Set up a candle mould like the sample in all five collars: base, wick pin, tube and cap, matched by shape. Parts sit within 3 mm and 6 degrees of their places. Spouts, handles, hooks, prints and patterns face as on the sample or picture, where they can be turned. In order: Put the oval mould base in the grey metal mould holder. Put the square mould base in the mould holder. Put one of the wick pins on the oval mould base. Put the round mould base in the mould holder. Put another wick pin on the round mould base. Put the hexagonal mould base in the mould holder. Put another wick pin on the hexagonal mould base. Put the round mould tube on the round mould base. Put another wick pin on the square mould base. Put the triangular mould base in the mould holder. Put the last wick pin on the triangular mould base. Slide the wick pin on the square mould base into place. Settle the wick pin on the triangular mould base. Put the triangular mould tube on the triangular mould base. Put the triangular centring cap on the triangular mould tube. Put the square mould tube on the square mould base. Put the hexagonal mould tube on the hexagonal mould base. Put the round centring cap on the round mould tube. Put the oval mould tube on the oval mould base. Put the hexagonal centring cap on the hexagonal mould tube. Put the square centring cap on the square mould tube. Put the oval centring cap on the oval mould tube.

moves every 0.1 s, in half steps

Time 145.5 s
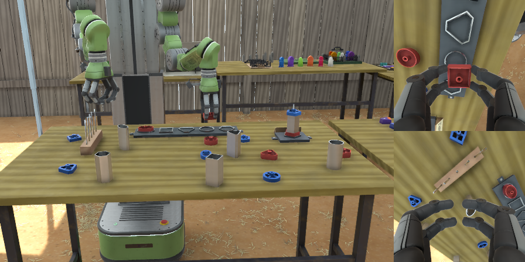C517 R419573571500600500558500581014t518483630i518513629m482513629r482487629e396533641 L513595616501600500486500599039t518527646i518472646m482472646r482527646e482549685

R473500471499514498500e492484477 L420498486499506503500e482506505
R475502470500516500500r500498501 L421496488501506502500
R476506472498514501500 L420496491500508500500
R477508474498512501500 L421498493500508500500
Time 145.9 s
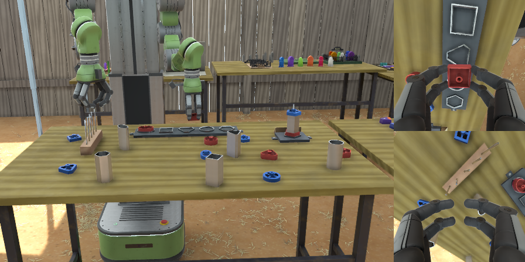C517 R415574565500600501566500575016t518484631i518516630m482516630r482485631e394530637 L498595613501600500490500599039t518527646i518472646m482472646r482527646e478550686

R479510477497512499500 L419498494499506503500
R481510481499512498500 L420500495499506503500
R484510484500510500500 L424504498499506503500
R485508485500508500500 L431508499500506500500
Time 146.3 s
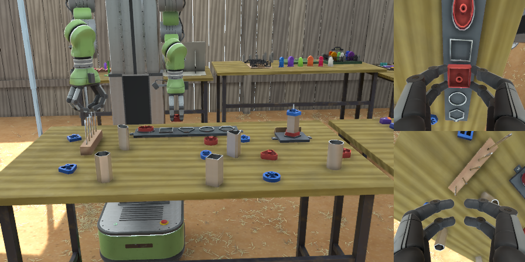C517 R411576560500600501572499569016t518484631i518516630m482516630r482484631e392529633 L480596612500600500495500600039t518527646i518472646m482472646r482527646e476549688

R489510488498506501500 L441512500500506500500
R491512491497506499500 L454516502
R493510495 L468516504499502503500
R495508498500502500500 L481514503
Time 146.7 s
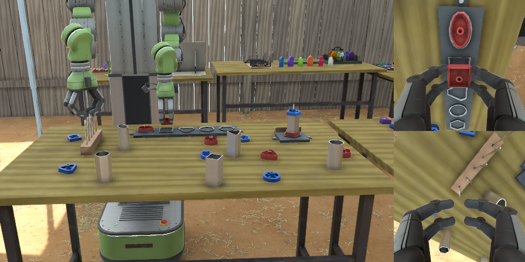C517 R409579557500600500574500567016t518484631i518516630m482516630r482484631e391529632 L472599612500600500497500600039t518527646i518472646m482472646r482527646e474550688

R497504499 L490508503
R498504501 L496504502500502500500
hold
hold
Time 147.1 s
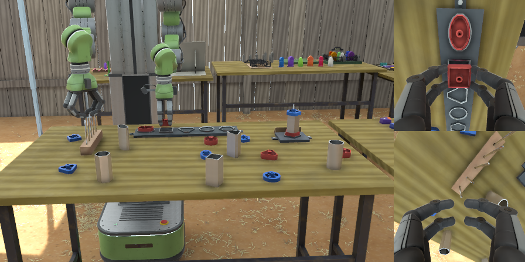C517 R409580557500600500574500567016t518484631i518516630m482516630r482484631e391529632 L471600612500600500498500600039t518527646i518472646m482472646r482527646e474550689

hold
R497500504
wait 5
R501496502 L501500502
hold
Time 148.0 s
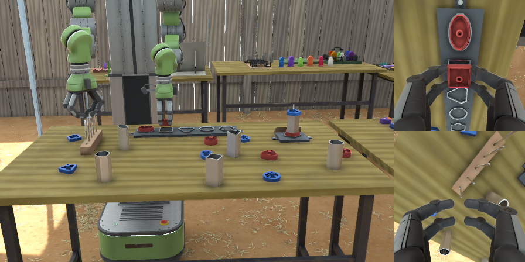C517 R408580557500600500574500567016t518484631i518516630m482516630r482484631e391529632 L471600612500600500498500600039t518527646i518472646m482472646r482527646e474550689

hold
hold
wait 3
R501500506498502501500 L499508503
R502502508496502500500 L499516503
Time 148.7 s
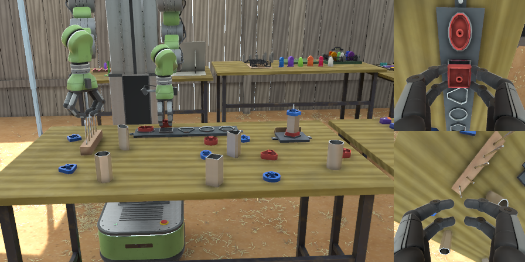C517 R409580557500600499575501566016t518484631i518516630m482516630r482484631e391529632 L471601612500600500498500600039t518527646i518472646m482472646r482527646e474550689

R502504508496500500500 L499520503
R502508508496500500500 L499516503
R501520506496500500500 L498514501
R498532505 L498512501
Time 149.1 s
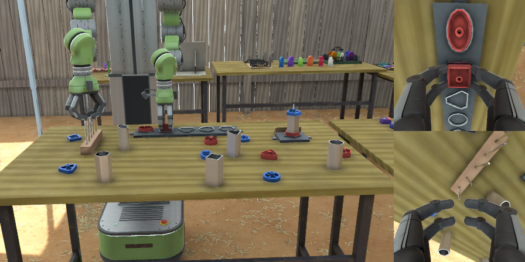C517 R409583558500600496575503566016t518484631i518516630m482516630r482484631e391532635 L471605612500600500498500600039t518527646i518472646m482472646r482527646e474552689

R499542503 L498510501t500478492r500468488
R498548501 L499508503
R498552501
R496550502
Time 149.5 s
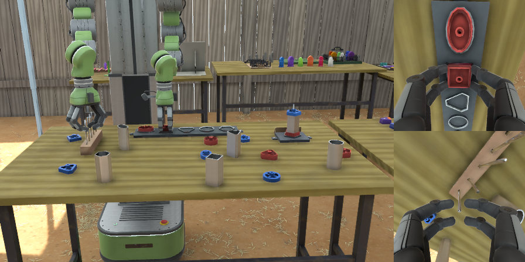C517 R409594558500600496575503566016t518484631i518516630m482516630r482484631e391535635 L471606612500600500498500600039t518527646i518472646m482472646r482527646e474552689

R497550504
R499546503
R499542503
R498534501
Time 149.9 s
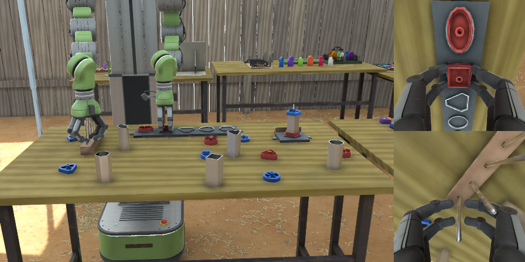C517 R409603558500600496575503566016t518484631i518516630m482516630r482484631e391536636 L471606612500600500498500600039t518527646i518472646m482472646r482527646e474552689

R498522501
R497514504
R499504503
R499502503
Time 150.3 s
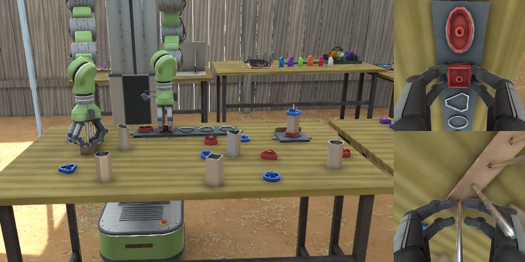C517 R409606558500600496575503566016t518484631i518516630m482516630r482484631e391537636 L471606612500600500498500600039t518527646i518472646m482472646r482527646e474552689

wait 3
Rt500506500i500495500m500495500r500505500 L501498502t500488497i500518495m500518495r500483496
R499500503498500501500 Lt500501500i500501500m500501500r500499500
Ri500495500r500505500 Li500499500m500499500r500501500
Rt500504500i500495500m500495500r500505500 Lt500501500i500498500m500498500r500501500
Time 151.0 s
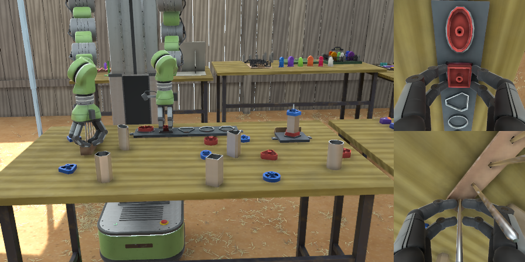C517 R409606558499600496575503566006t518490631i518512630m482512630r482489631e391537636 L471606612500600500498500600042t518529646i518471647m482471647r482529647e474552689

Ri500495500m500495500r500505500 Lt500501500i500498500m500498500r500501500
Rt500503500i500495500m500495500r500505500 Lt500502500i500498500m500498500r500502500
Rt500499500i500500499m500495500r500505500 Lt500506500i500495500m500494500r500506500
R499498503t500501498i500497498m500499499r500502498 L498496501t500505500m500495500
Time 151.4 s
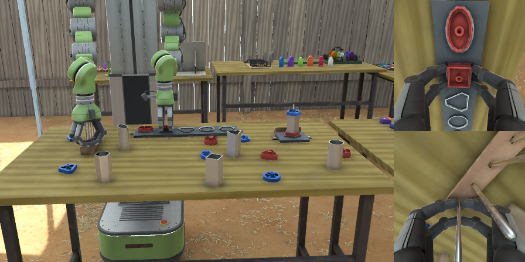C517 R409606558499600495575503566002t518491631i518509631m482507631r482493631e391537636 L471606612500600500498500600048t518532646i518468647m482468647r482531647e474552689

R499490503m500499498 L498494501
R499478503t500503499i500496499m500498498r500502498 L501490502m500499500
R499468503 L506480499500502500500
R499462503 L512468493500506500500
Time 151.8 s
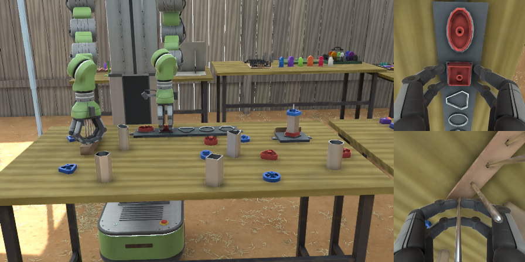C517 R409603558499600495575503566001t518491631i518509631m482507630r482494630e391537636 L472604612500600500498500600054t518535646i518465647m482465647r482535647e474552689

R506452506500498500500 L524460482500510500500e504496470
R516446512502496499500e504498498 L540460474500516500500e507494462
R536444528504494498500e513500507 L553466464500520500500
R554446546504490495500 L562476460500524500500
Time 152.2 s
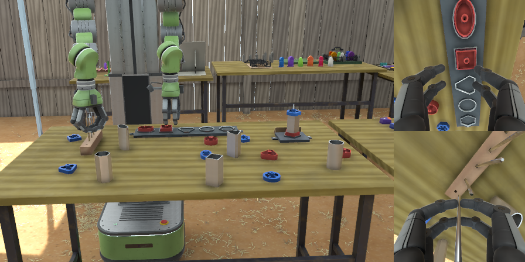C517 R412593560501600496573502568001t518492631i518509631m482507630r482494630e392538637 L479597607500600500509500600054t518535646i518465647m482465647r482535647e475550682

R568456568504486495500 L567486455500526500500
R572468584503484496500 L567496455499528498500
R573482593502484499500 L567500455499528498500
R568492597502482499500 L567504455499528498500
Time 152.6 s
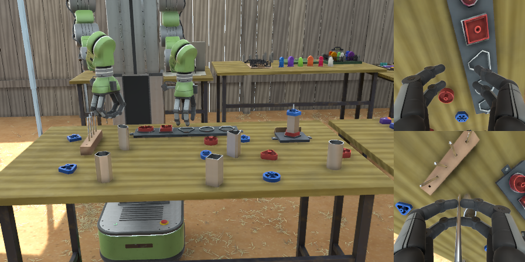C517 R427586575503600497566500575001t518492631i518509631m482507630r482494630e397542647 L493596597499600500528500596054t518535646i518465647m482465647r482535647e480548671

R568498600503482501500 L568506454499526498500
R568502600503482501500 L567508455497526499500
R570506596503482501500 L560512459497524499500
R572510591500482500500 L553516464499522498500
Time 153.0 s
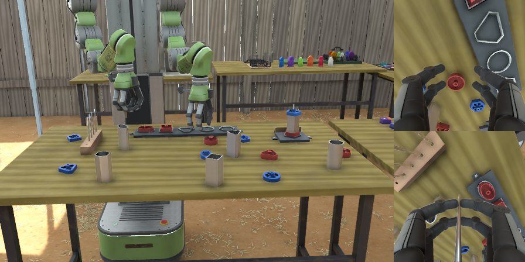C517 R441586595503600498556500583001t518492631i518509631m482507630r482494630e400547659 L507598587499600500545500589054t518535646i518465647m482465647r482535647e486546661

R570514578500486500500 L543518470499518498500
R562520560502488499500 L532518478497514499500
R544524540502492499500 L517518486497510499500
R526522522500494500500 L510514493
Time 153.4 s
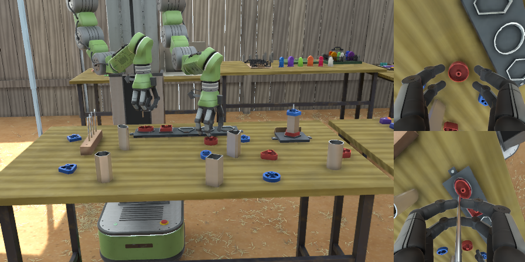C517 R454590607503600498548500588001t518492631i518509631m482507630r482494630e404550665 L514602582499600500554500584054t518535646i518465647m482465647r482535647e490544655

R511514512 L502508499499502498500
R503506505 L498502501
hold
hold
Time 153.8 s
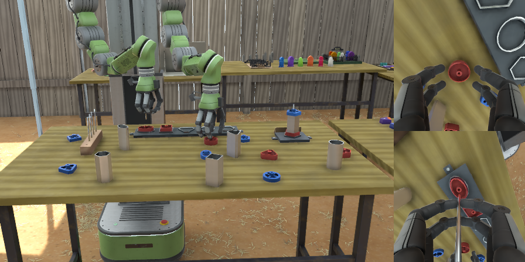C517 R456592609503600498547500588001t518492631i518509631m482507630r482494630e405551666 L515603581500600500555500583054t518535646i518465647m482465647r482535647e490545655

hold
hold
hold
hold
hold
R496498502
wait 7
R495508503501500497500 L496500502t500499500i500503500m500503500r500497500
R494518506 L498504501t500494500i500509499m500509499r500491499
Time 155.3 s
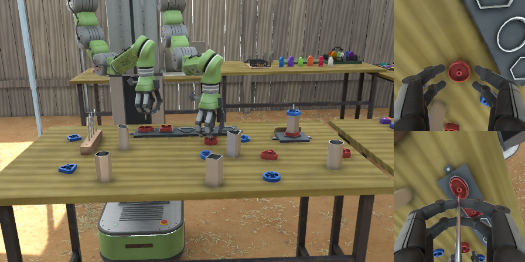C517 R456593609503600498547500588001t518492631i518509631m482507630r482494630e405551666 L515603581500600500555500583054t518535646i518465647m482465647r482535647e490545655

R494526506 L498508501t500498500i500503500m500503500r500497500e501508497
R496524505499500498500e496508505 L499510503i500499500m500499500r500501500
R496520502e496502505 L497510504t500502500
R498512501e498498501 L498508501
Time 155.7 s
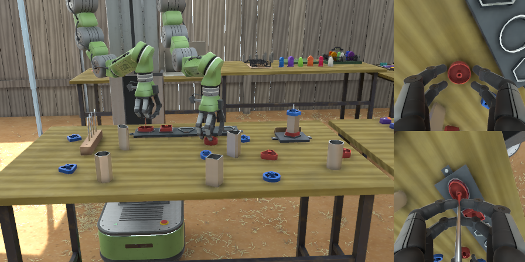C517 R455597609504600499547499588001t518492631i518509631m482507630r482494630e403553667 L515605581500600500555500583048t518533646i518468646m482468647r482532647e490545655

R497512504e500502500 L497510504r500501500
R497508504 L498508501
R498508501 L498506501
R498510501 L498506501
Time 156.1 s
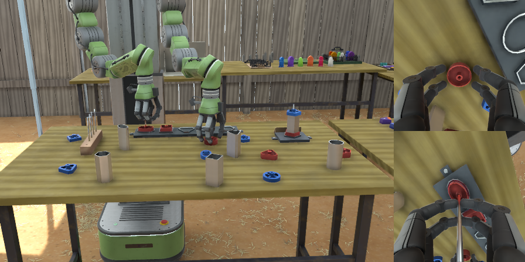C517 R455600609505600498547499588001t518492631i518509631m482507630r482494630e403553667 L515608581500600500555500583050t518533646i518467646m482467647r482533647e490546655

R496512502
R497518504 L499502503
R497520504
R496520502
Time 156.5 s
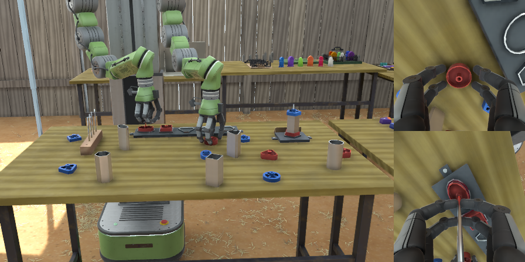C517 R455602609504600498547499588001t518492631i518509631m482507630r482494630e403554668 L515609581500600500555500583051t518533646i518467646m482467647r482533647e490546655

R496514502
hold
R497504504
R497498504
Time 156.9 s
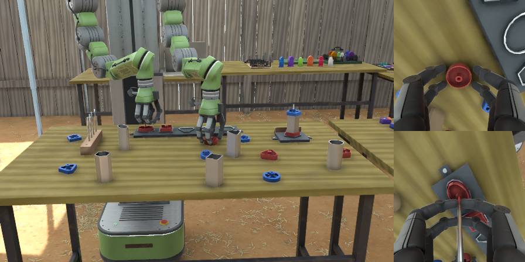C517 R455603609504600498547499588001t518492631i518509631m482507630r482494630e403554667 L515609581500600500555500583051t518533646i518467646m482467647r482533647e490546655

hold
hold
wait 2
R496500502
hold
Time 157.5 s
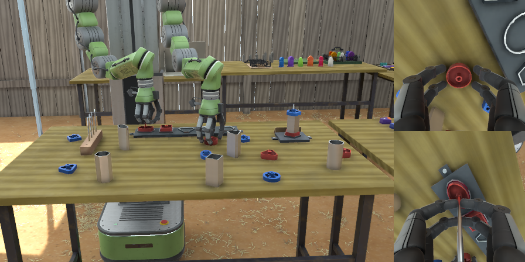C517 R455603609504600498547499588001t518492631i518509631m482507630r482494630e403554668 L515609581500600500555500583051t518533646i518467646m482467647r482533647e490546655

hold
R496498502t500501499i500497498 Lt500498500i500503500m500503500r500497500
Rt500501500i500499500m500499500r500501500 L496500502t500496500i500505500m500505500r500495500
Rt500499500i500501500m500501500r500499500 Lt500496500
R499496503t500499500m500502500r500498500 Lt500495500i500505500m500505500r500495500
R499490503t500498500i500502500m500502500r500498500 Lt500496500i500505500m500505500r500495500
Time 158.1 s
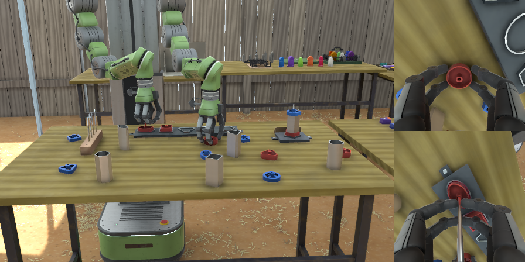C517 R455603609504600498547499588003t518491631i518510631m482508630r482493631e402554668 L515609581500600500555500583042t518529646i518471646m482471647r482529647e490546655

R499480503t500497500i500503500m500503500r500497500 Lt500496500i500505500m500505500r500495500
R498456501t500494500i500506500m500506500r500493500 Lt500496500i500505500m500501500r500499500
R498436501t500494499i500506499m500507500r500492500 L499496503i500505499m500506499r500494499
R496418500502500504500m500506500 L499492503t500488496i500517494m500519494r500481494
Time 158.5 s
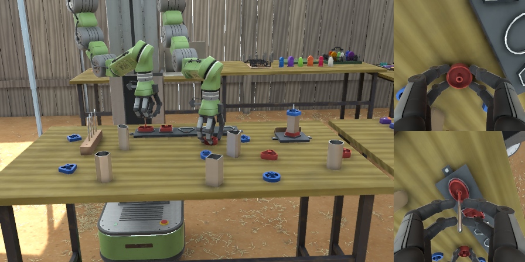C517 R455595609505600498547499588013t518485631i518515631m482513630r482487630e403552667 L515609581500600500555500583036t518526647i518474647m482473647r482527647e490546655

R491410496503502505500r500496500 L499486503t500484494i500524491m500525491r500475491
R477414478503504505500 L497476504
R458428464503508505500 L497468511500504500500
R437448447502514504500 L494464526500510500500
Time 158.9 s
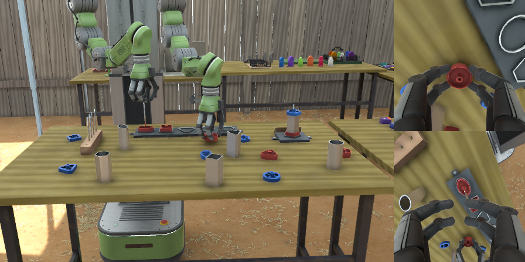C517 R452580606502600499549500587017t518483630i518517630m482516630r482483631e405543662 L515606582500600500555500583032t519524646i518476646m482475646r482525646e490546655

R425468436501516502500 L493464542500516500500
R418484428501518502500 L492466557500520500500t499485495i500523491m500524491r500476491e491520541
R415492428498518501500 L493470567502526499500t499483494i500527490m500527490r500472489
R415498428498518501500 L493478575502528499500t499481493i500529488m500530488r500469488
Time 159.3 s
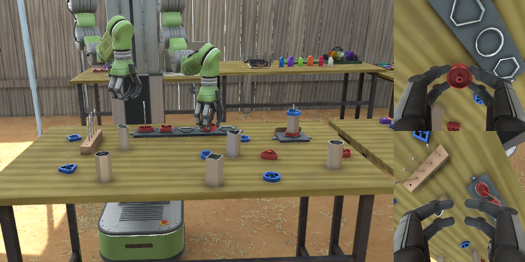C517 R437574593500600501559499581017t518483630i518517630m482516630r482483631e400538654 L514599590500600499565501576032t519524646i518476646m482475646r482525646e488549664

R415500428498518501500 L492486577503530501500t500480492i500531487m500531487r500468486
R415504428498518501500 L490496574501528502500
R418506428498518501500 L491504567501526502500
R427512437498516501500 L493510554502520499500
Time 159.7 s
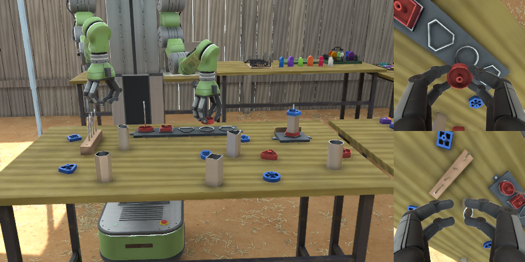C517 R418575575500600500570500572017t518483630i518517630m482516630r482483631e394537645 L512597607500600499580501560031t519523645i518476646m482476646r482525646e484553677

R439518451498512501500 L495512541502516499500
R460522467497508499500 L497514529502510499500t499483494i500527490m500527490r500472489
R476518481497506499500 L496512518501506502500t499487496i500521493m500521493r500477492
R489512492 L499506510
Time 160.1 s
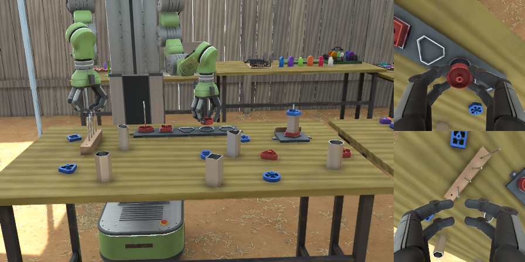C517 R409579567500600500575500567017t518483630i518517630m482516630r482483631e390537640 L512600613500600500585500553031t519524646i518476646m482476646r482525646e482555682

R496506500 L498502505
Re498464505 L499500503
R497500504500500500500
hold
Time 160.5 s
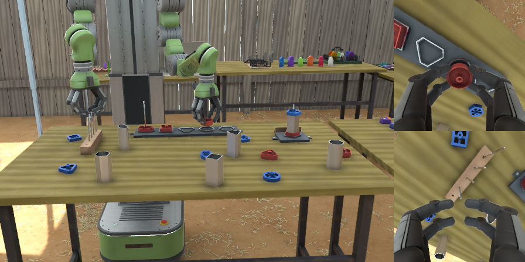C517 R408580567500600500575500566017t518483630i518517630m482516630r482483631e390537640 L512600613499600500585501553032t519524646i518476646m482476646r482525646e482555682

R498498501
hold
hold
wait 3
R500504504496500500500 L499508503
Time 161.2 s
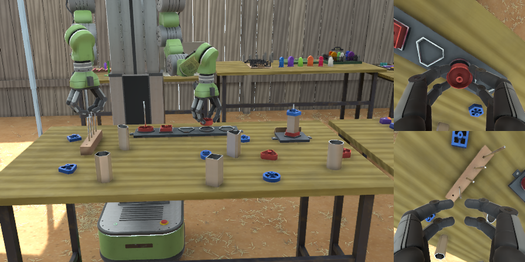C517 R408580567500600500575500566017t518483630i518517630m482516630r482483631e390537640 L512600613499600500585501553032t519524646i518476646m482476646r482525646e482555682

R504510507494500501500 L499518503
R504522507 L498520501499500498500
R500532504496500502500 L498516501i501522492m501522492r501477492
R499542503 L498512501
